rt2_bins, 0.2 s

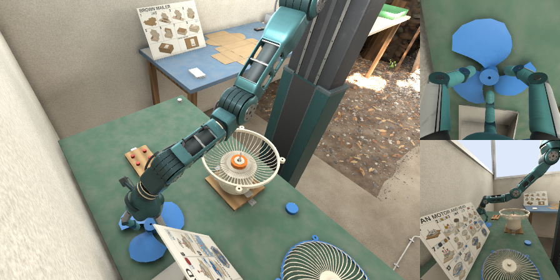R 631 125 817, 0 0 -100, -98 20 0, 61, tips 0 -39 152, 34 19 153, -34 19 153. Base. Camera 680 480 1479, -41 -60 -69, -85 52 5

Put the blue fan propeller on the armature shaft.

0 128 128 119 128 128 128 163 128 129 128 127 127 128 130 127 128 128 128 128
